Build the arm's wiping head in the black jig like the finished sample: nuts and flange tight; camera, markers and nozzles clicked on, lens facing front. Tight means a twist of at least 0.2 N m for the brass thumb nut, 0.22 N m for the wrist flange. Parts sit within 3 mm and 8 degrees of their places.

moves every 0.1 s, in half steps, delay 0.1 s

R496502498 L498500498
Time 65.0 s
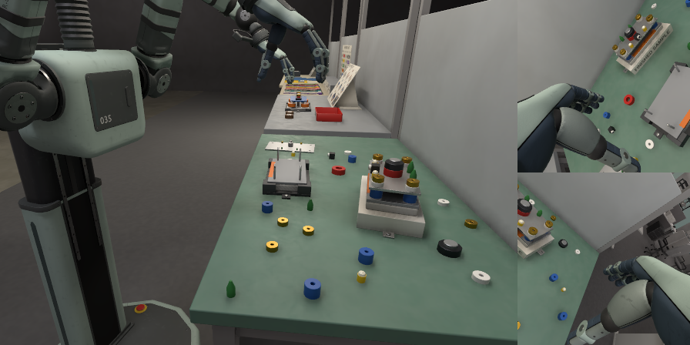C522 R511509390500600500594500466081t513490603i518589604m503590605r489590602e415455395 L510524514500600501406500533081t513510603i518411604m503411605r489410602e444454484

hold
Li501500500r500509501
L496502500m501500500r500536496
Li502500500m502500500r502554473
R498500500 Lr502545457
Lr502523461
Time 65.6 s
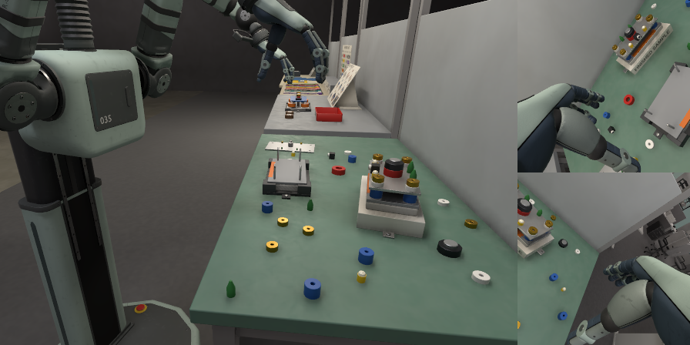C522 R511509390500600500594500466081t513490603i518589604m503590605r489590602e415455395 L510524514500600501406500533081t513510603i519411604m504411605r489444598e444454484

hold
Lr500501493
R496502498 Li500501501r500499495
R490510479500498500500 L497512482500504500500t500497501i500506501m500504500
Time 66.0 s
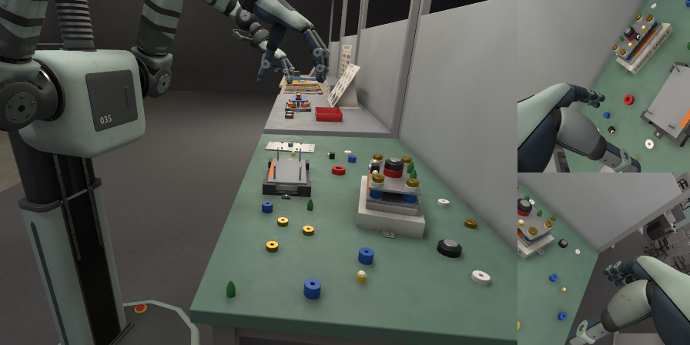C522 R511509390500600500594500466081t513490603i518589604m503590605r489590602e415455395 L510524515500600501406500533081t513511603i520411604m505411605r491467559e444454484

R480520449500494500500 L495532454500510500500t500493501i500510501m500507500
R470530422500492500500 L493550428500514500500t500490501i500511500m500510500
R465534404502492500500 L490558412500514500500t500489500m500511500
R465536400502490498500 L490564411500514498500t500489500i500506499m500511500
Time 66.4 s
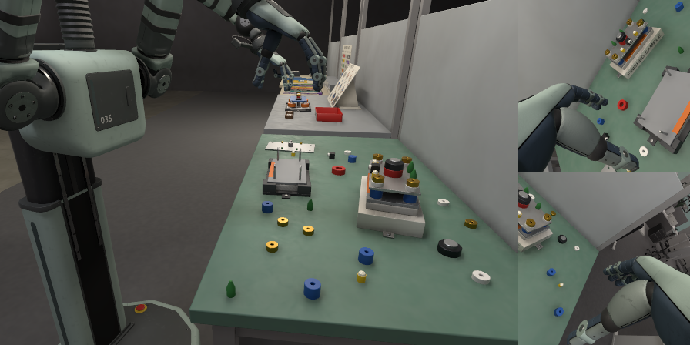C522 R508512381500600500595500469081t513490603i518589604m503590605r489590602e412455389 L510530507500600500408499539072t513504605i520422606m505417605r491466555e445456479

R463538402500490498500 L492566412500514498500t500489500i500507500m500511500e505520456
R459538407500492500500 L492566414500514500500t500494500i500505500m500510500e496510472
R456538409500492500500 L492564414500514500500t500495500i500505500m500505500e491500489
R448540413500492500500 L492562414500516500500t500496500i500505500m500504500e494498498
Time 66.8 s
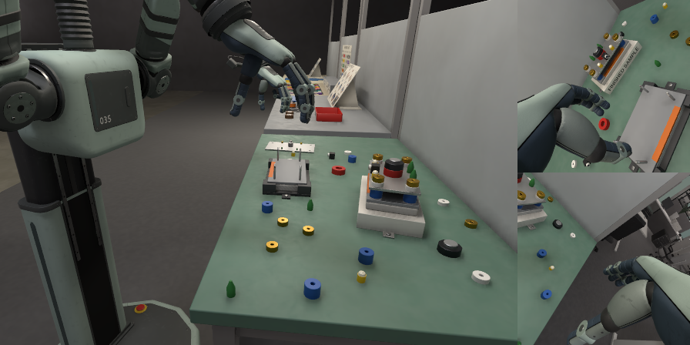C522 R501520360500600501597500475081t513490603i518589604m503590605r489590602e406456376 L508543488500600501412499548050t513492605i520429605m505430605r491466555e446459470

R438542420500492500500 L492564412500516500500t500496500e504500504
R429544429500490500500 L492564412500514498500t500495500i500502500m500504500e513504507
R422542439500490500500 L492564412498514498500t501485498i500507499m500508498r500500498e521506507
R421538455500492500500 L493558422498514500500t499500500i500501500m500501500r501500500e527510508
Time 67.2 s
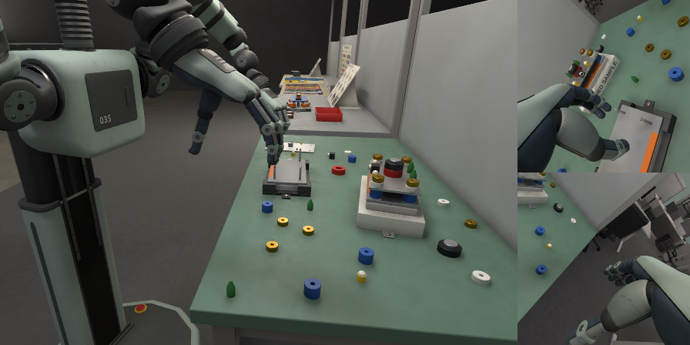C522 R488529344501600501598500482081t513490603i518589604m503590605r489590602e398458364 L507556470500600501418499557041t513488604i520434605m505434605r491466555e446459471

R432530473498494500500 L494548438500512500500t500502500m500498500r500500501e526512506
R441526482498496502500e488482529 L495540450500508500500r500500501e524512504
R437526486500494502500e516466563 L496542448500508500500e528516504
R421528490500494500500e523466571 L498554436498512500500e540524505
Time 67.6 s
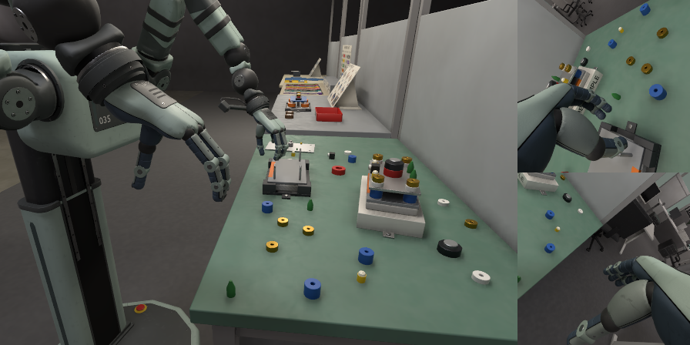C522 R474536336500600501599500487081t513490603i518589604m503590605r489590602e388458361 L505567455500600501423499564038t513486604i520435605m505435605r492466555e451462472

R405534491500492500500e514478551 L495564426498514498500e550536498
R397538489500492500500e506488530 L493564424500514498500e547542487
R397540489502492500500e507496512 L493558432500514500500e545544489
R403542491502492500500e518502501 L495550452500514500500e538540493
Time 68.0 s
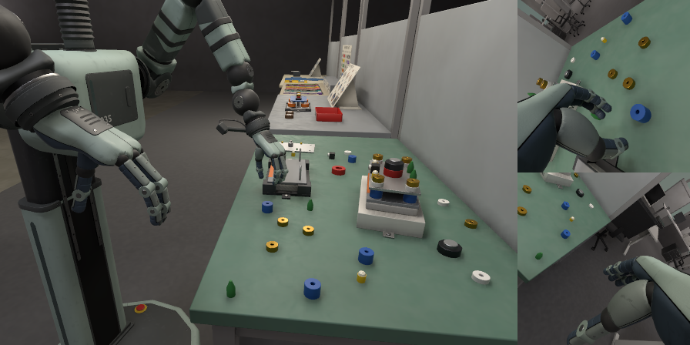C522 R456543334500600500600500492081t513490603i518589604m503590605r489590602e391453372 L505579441500600501429500571039t513487604i520435605m505435605r491466555e461469471

R419542494500490500500e528508492 L496536476500512498500
R446536498500490500500e533512486 L498520494500508498500
R468528500500492500500e529512486
R486516501
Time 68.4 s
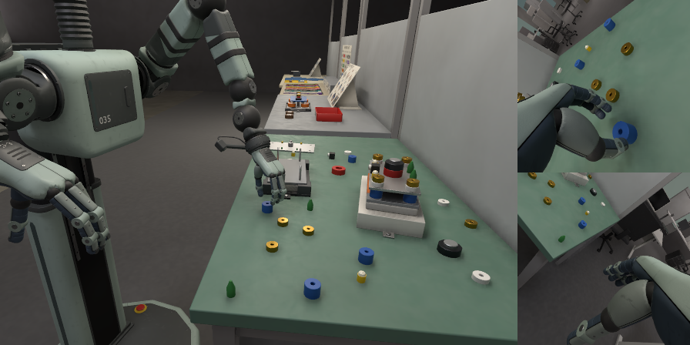C522 R439551332501600501600499499081t513490603i518589604m503590605r489590602e395454371 L504586434501600501436500577039t513487604i520435605m505435605r491466555e466475469

hold
hold
hold
hold
hold
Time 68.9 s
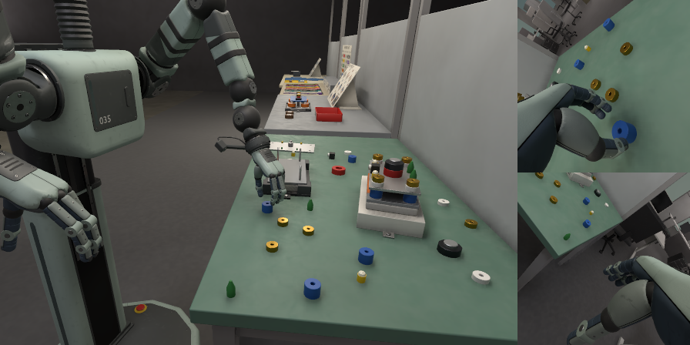C522 R438553332501600501600499501081t513490603i518589604m503590605r489590602e397455370 L504586434501600501436500577039t513487604i520435605m505435605r491466555e466475469

R498502504
R496502504 L498502504
hold
hold
hold
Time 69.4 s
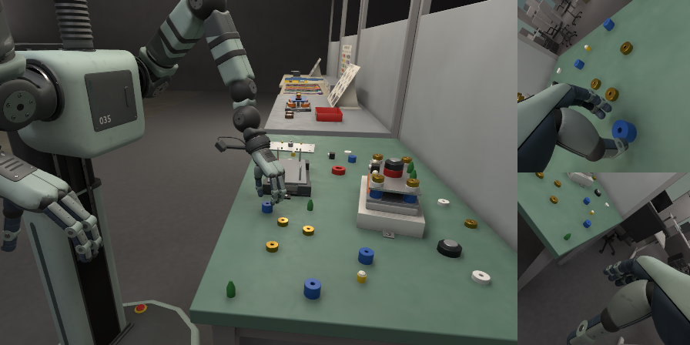C522 R437553332501600501600499501081t513490603i518589604m503590605r489590602e397455370 L504586434501600501436500577039t513487604i520435605m505435605r491466555e466475470

L498510504
L498520506
L500526506
L500526506t500498500i500502500m500501500
L500520504t500495500i500505500m500505500
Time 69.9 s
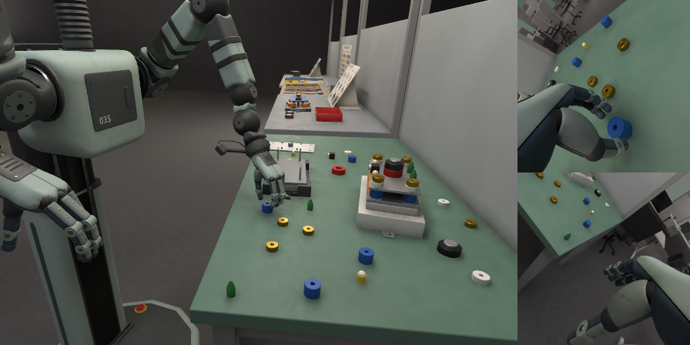C522 R438553332501600501600499501081t513490603i518589604m503590605r489590602e397455370 L504589434500600501436500577039t513487604i520435605m505435605r491466555e468477469

L498514502t500495500i500506500m500508500
L498508502t500495500i500505500m500505500
Lt500496500i500505500m500505500
Lt500496500i500505500m500504500
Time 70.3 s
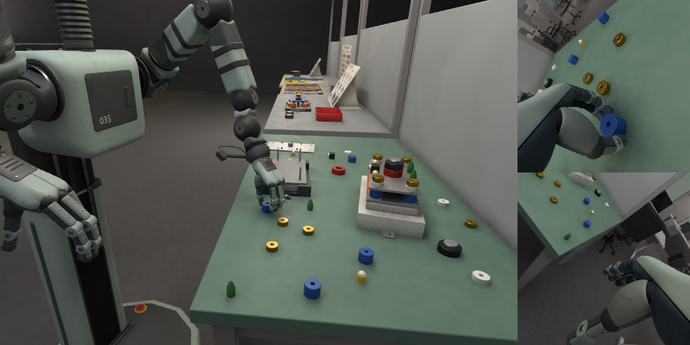C522 R438553332501600501600499501081t513490603i518589604m503590605r489590602e397455370 L504592435501600501436500577028t513482604i520441605m505441605r491466555e470480469

Lt500496500
Lt500499500i500501500m501500500
Lt500494499i500503499m500501499r500500499
L498496504t501489497i499505498m500504498r500500497
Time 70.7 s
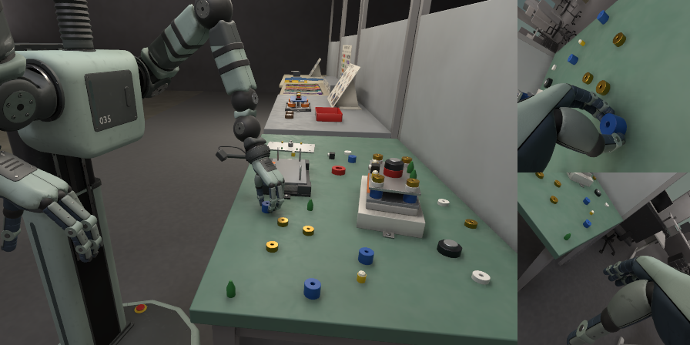C522 R438553332501600501600499501081t513490603i518589604m503590605r489590602e397455370 L504593435501600501436500577024t513480605i520443606m506444605r491466555e470480469

L495476512t501486496i499507498m499506498
L492452527
L482446555t501487497i499508498m500507498r500500498
L474456580r500500498
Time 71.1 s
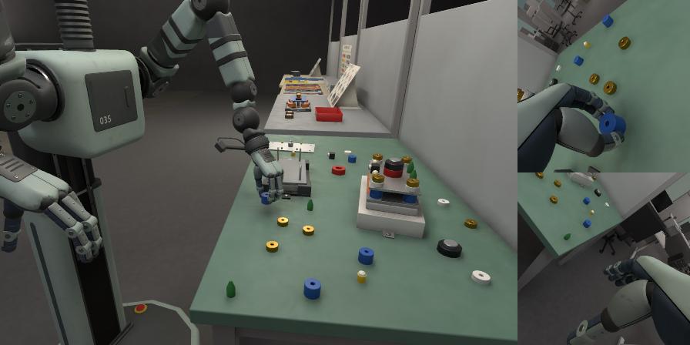C522 R438553332500600501600500501081t513490603i518589604m503590605r489590602e397455370 L503586438501600501436500577021t513477604i520444605m505444605r492466553e468475471

L471466594r500500498
L471472598
L477476598r500500498
L485476599
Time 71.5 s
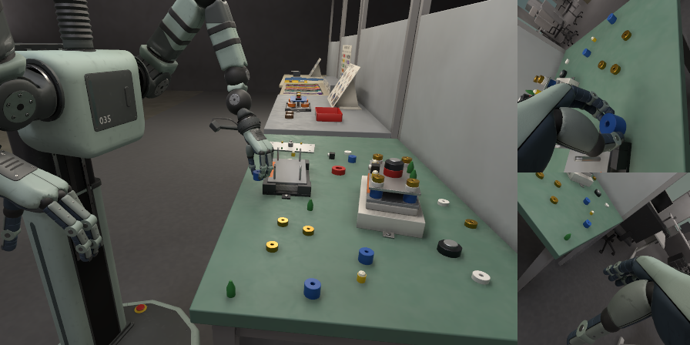C522 R438553332501600501600499501081t513490603i518589604m503590605r489590602e397455370 L498579457501600501436500577021t513478604i520444605m505445605r492466550e465466486

L497476598
L507476598r500499498
L523476597
L535476594
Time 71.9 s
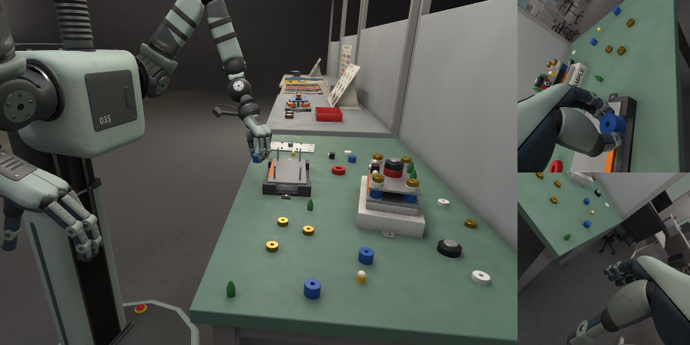C522 R438553332501600501600499501081t513490603i518589604m503590605r489590602e397455370 L498573478500600500436500577021t513478604i520444605m505445605r491466548e462462505

L546476591500500500500
L552478587r500499499
L552484581
L547490573
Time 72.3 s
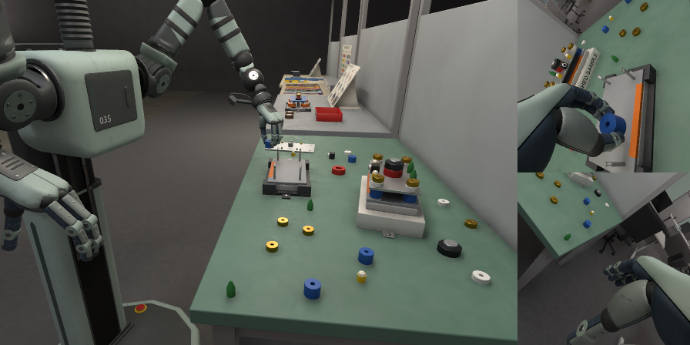C522 R438553332501600501600499501081t513490603i518589604m503590605r489590602e397455370 L508568496500600500436500577021t513478604i520444605m505445605r491465547e458463518

L534502554
L520512533500500500500
L507510516
hold
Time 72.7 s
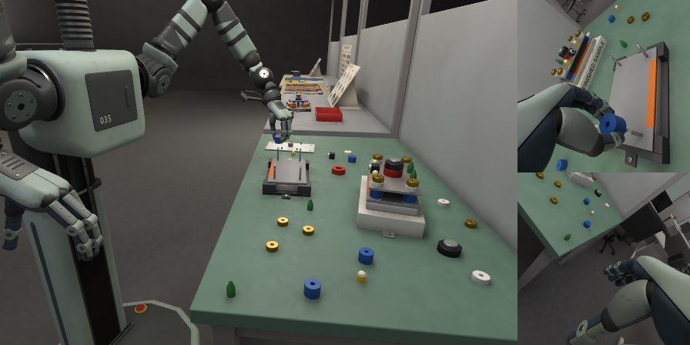C522 R438553332500600501600500501081t513490603i518589604m503590605r489590602e397455370 L515568506500600500436500577021t513478604i520444605m505445605r491464547e460466524

L498500500
hold
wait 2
L498502498
hold
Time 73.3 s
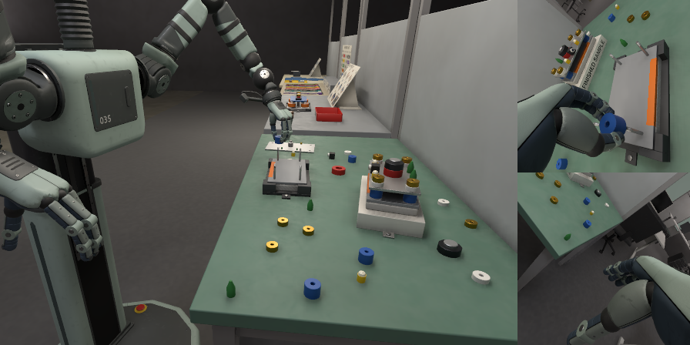C522 R438553332501600501600499501081t513490603i518589604m503590605r489590602e397455370 L515568506500600500436500577021t513478604i520444605m505445605r491464547e460467524

hold
hold
L494508500
L492514501
L494516500
